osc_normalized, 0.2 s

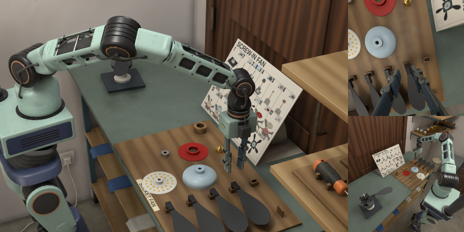R 486 -405 116, 0 1 -100, 99 -10 -1, 31. Base. Camera -299 -1432 1122, 41 73 -54, 87 -49 -1

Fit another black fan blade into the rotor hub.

[0.003, -0.064, -0.130, -0.004, 0.003, 0.009, 0.55, 0.000, 0.000, 0.000]
